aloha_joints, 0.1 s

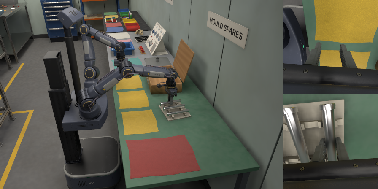R joints -14 58 -16 47 -7 77 -4, 643 -161 37, 0 0 -100, -18 98 0, 21. L joints -10 -2 12 119 -19 71 -60, 308 172 132, 0 0 -100, 100 0 0, 40. Torso joints 407. Base. Camera 314 -1564 948, 8 86 -51, 99 -10 -2
[-0.172, -0.034, 0.216, 2.081, -0.334, 1.246, -1.055, 0.36, -0.249, 1.016, -0.284, 0.827, -0.115, 1.349, -0.067, 0.19, 0.407, 0.000, 0.000, 0.000]

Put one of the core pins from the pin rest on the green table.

[-0.173, -0.036, 0.216, 2.082, -0.334, 1.246, -1.055, 0.36, -0.259, 0.998, -0.284, 0.800, -0.117, 1.397, -0.066, 0.00, 0.407, 0.000, 0.000, 0.000]
